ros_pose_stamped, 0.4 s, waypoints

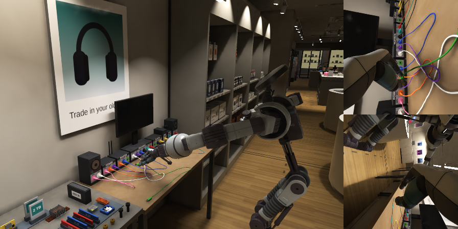R 417 -342 137, 60 44 -66, -50 86 12, 16, tips 21 33 153, 23 84 155, 9 54 92. L 830 516 95, 64 40 -65, -61 78 -12, 1, tips 17 -42 153, 24 -72 155, 9 -55 78. Base. Camera -138 1760 835, 49 -84 -24, -86 -50 1
right_pose: {position: {x: 0.4172, y: -0.3415, z: 0.1371}, orientation: {x: -0.214, y: 0.886, z: 0.157, w: 0.379}}
right_gripper: {position: 0.0159}
right_thumb: {thumb_x: 0.0210, thumb_y: 0.0326, thumb_z: 0.1531}
right_index: {index_x: 0.0232, index_y: 0.0836, index_z: 0.1545}
right_middle: {middle_x: 0.0088, middle_y: 0.0542, middle_z: 0.0924}
left_pose: {position: {x: 0.8300, y: 0.5160, z: 0.0949}, orientation: {x: -0.318, y: 0.851, z: 0.084, w: 0.409}}
left_gripper: {position: 0.0009}
left_thumb: {thumb_x: 0.0175, thumb_y: -0.0425, thumb_z: 0.1530}
left_index: {index_x: 0.0240, index_y: -0.0721, index_z: 0.1552}
left_middle: {middle_x: 0.0091, middle_y: -0.0555, middle_z: 0.0784}
base: {forward: 0.0000, left: 0.0000, turn_left: 0.000}

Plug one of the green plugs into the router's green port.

right_pose: {position: {x: 0.4178, y: -0.3417, z: 0.1374}, orientation: {x: -0.215, y: 0.886, z: 0.157, w: 0.379}}
right_gripper: {position: 0.0161}
right_thumb: {thumb_x: 0.0213, thumb_y: 0.0323, thumb_z: 0.1531}
right_middle: {middle_x: 0.0088, middle_y: 0.0542, middle_z: 0.0926}
left_pose: {position: {x: 0.9293, y: 0.4517, z: 0.0799}, orientation: {x: -0.097, y: 0.903, z: -0.022, w: 0.418}}
left_gripper: {position: 0.0000}
left_thumb: {thumb_x: 0.0222, thumb_y: -0.0604, thumb_z: 0.1473}
left_index: {index_x: 0.0272, index_y: -0.0546, index_z: 0.1489}
left_middle: {middle_x: 0.0091, middle_y: -0.0555, middle_z: 0.0783}
